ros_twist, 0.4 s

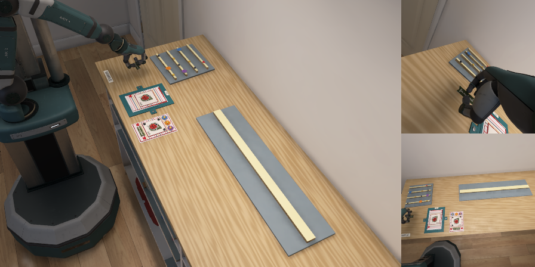R 15 493 49, 0 1 -100, -6 100 1, 4, tips 18 33 106, 19 59 108, 6 43 69. Base. Camera 1341 171 1063, -62 29 -73, 42 91 0

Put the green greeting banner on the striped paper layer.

twist: {linear: {x: 0.031, y: -0.160, z: -0.002}, angular: {x: 0.01, y: -0.01, z: -0.02}}
gripper: {position: 0.001}
thumb: {thumb_x: 0.000, thumb_y: 0.000, thumb_z: 0.000}
index: {index_x: 0.000, index_y: 0.000, index_z: 0.000}
middle: {middle_x: 0.000, middle_y: 0.000, middle_z: 0.000}
cmd_vel: {linear: {x: 0.000, y: 0.000}, angular: {z: 0.000}}
